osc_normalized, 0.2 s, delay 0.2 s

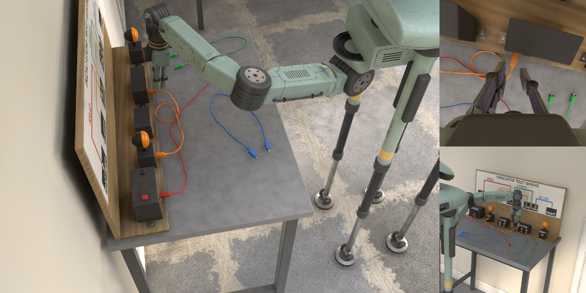R 807 -175 921, 15 3 -99, 22 -98 0, 28. Base. Camera 763 974 1963, -8 -62 -78, -98 17 -3

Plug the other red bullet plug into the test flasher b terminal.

[-0.132, -0.044, 0.006, -0.008, 0.005, 0.633, 0.54, 0.000, 0.000, 0.000]
